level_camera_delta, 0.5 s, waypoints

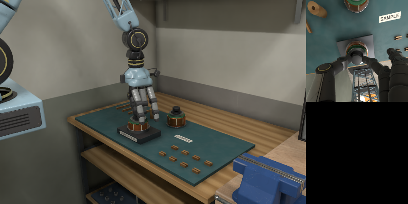R -68 379 1026, 0 100 0, 47 0 -89, 27, tips 0 -27 176, 30 94 177, 0 24 177, -30 95 176. Camera 497, -1 32 95, 100 3 0

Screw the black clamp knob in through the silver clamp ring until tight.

R500501498499512500496t500499500i500500500m500500500r500500500
